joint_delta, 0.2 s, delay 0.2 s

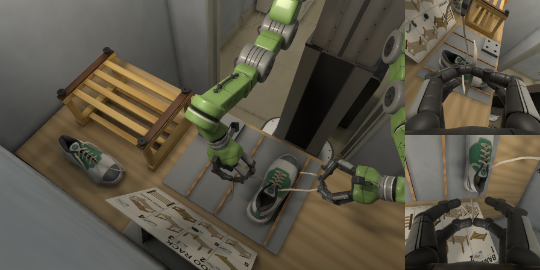R joints -3 14 67 36 85 -145 -28, 590 -62 240, 3 42 -91, -18 89 41, 42, tips 18 -27 140, 18 31 147, -18 7 132, -18 -7 132. L joints 21 -28 97 39 115 -147 86, 469 140 244, 8 -79 -61, -90 -32 29, 0, tips 17 4 129, 18 -5 133, -18 -31 147, -18 38 146. Torso joints 750. Base. Camera 878 60 1024, -38 -31 -87, -57 82 -4

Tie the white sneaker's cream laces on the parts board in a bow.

R466567441513468490397499t500500500i500499499m500498499r500502498 L426553501532419551829500t501484487i500529474m500500500r500499500
